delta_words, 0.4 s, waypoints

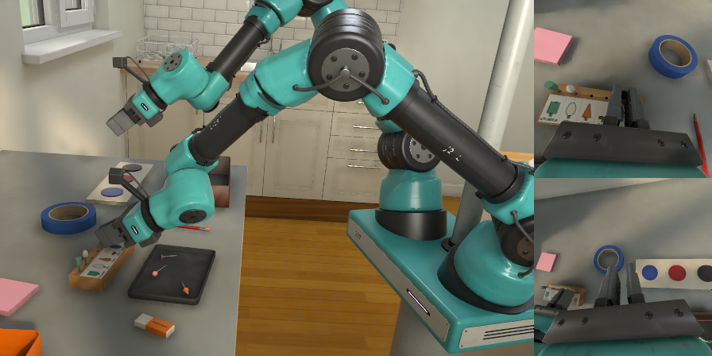R -312 302 1028, -76 64 -10, -13 0 99, 13. L -275 460 815, -85 51 9, 11 1 99, 10. Camera 509, 3 37 93, 100 -7 0

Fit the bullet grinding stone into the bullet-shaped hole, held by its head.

R right 0 tipaway 0 L right 1 away 1 tipnear 1 tipright 8 close 2
